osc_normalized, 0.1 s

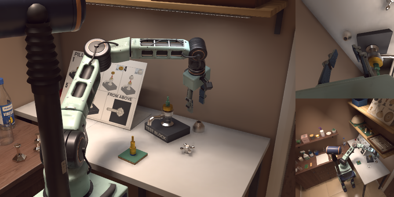R -132 -605 129, 11 -37 -92, 35 88 -32, 59. Base. Camera -587 586 689, 46 -80 -39, -86 -50 0

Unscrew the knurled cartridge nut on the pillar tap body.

[0.025, 0.012, 0.039, 0.046, -0.135, -0.232, 0.15, 0.000, 0.000, 0.000]
